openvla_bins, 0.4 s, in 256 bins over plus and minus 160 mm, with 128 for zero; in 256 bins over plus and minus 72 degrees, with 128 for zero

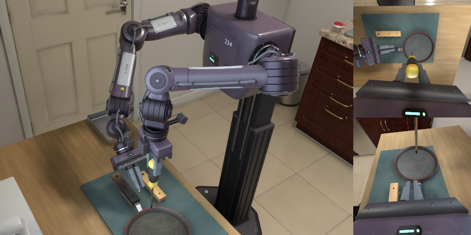R -127 229 1248, 38 92 -5, -81 31 -51, 8. L -66 144 1061, -7 80 60, 51 54 -67, 29. Base. Camera 1042, 7 -80 -60

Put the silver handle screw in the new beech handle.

167 130 149 128 128 128 0 128 128 128 128 128 128 1 128 128 128
